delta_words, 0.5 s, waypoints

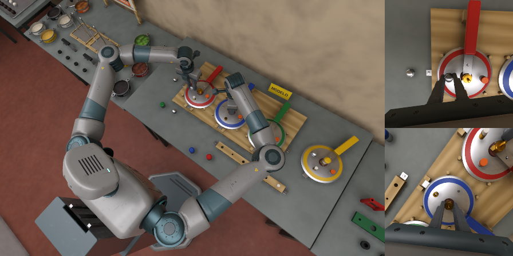R 81 1050 515, 0 100 0, 14 0 99, 26. L -131 1061 681, 1 100 0, 88 -1 -47, 25. Base. Camera 1961, -11 92 37, 99 12 0

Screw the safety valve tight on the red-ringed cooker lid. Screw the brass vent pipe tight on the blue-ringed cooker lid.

R right 0 cw 5 close 26 L left 1 up 1 away 1 cw 5 close 25 B500500500
